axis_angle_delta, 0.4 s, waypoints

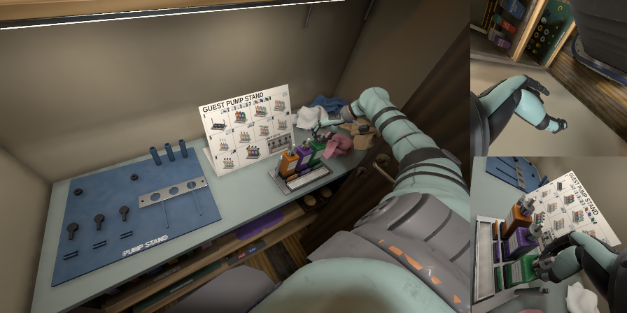R 371 -634 986, -1 0 -100, 82 57 -1, 27, tips 12 18 104, 20 57 105, 5 58 105. L 24 325 612, -48 23 -85, -86 5 50, 39, tips 13 -4 104, 12 -75 105, 6 -36 62. Base. Head -31 46. Camera 76 -44 1483, 57 -36 -74, -52 -85 2

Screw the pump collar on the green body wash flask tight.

right position: -0.3 -0.1 0.0; rotation: -0.01 0.00 -1.00 47.1; gripper: 1.2; thumb: 0.2 1.7 -0.4; index: -0.1 -0.6 -0.2; middle: 0.0 -1.0 -0.3
left position: 0.0 0.0 0.0; rotation: -0.29 -0.84 0.45 0.3; gripper: 3.8; index: 0.0 0.0 0.0; middle: 0.0 0.0 0.0
base: 0.0 0.0 -0.1
head: 0.4 0.0
